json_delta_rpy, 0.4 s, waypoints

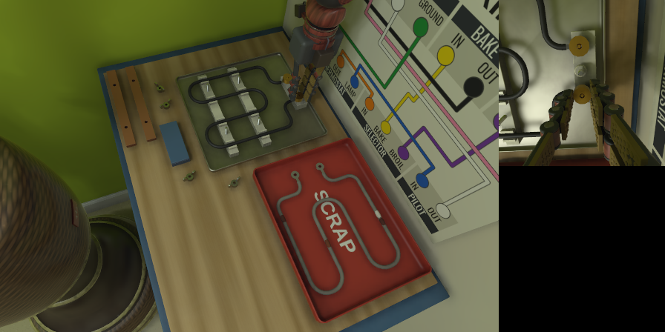R 775 120 65, 0 -1 -100, 100 7 0, 22. Camera 473 -305 651, 19 41 -89, 95 -30 7

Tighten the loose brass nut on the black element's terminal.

{"arm": {"position": {"x": 0.2, "y": 0.1, "z": 0.1}, "rotation": {"roll": 0.3, "pitch": 0.0, "yaw": -54.8}, "grip": 0.13}}
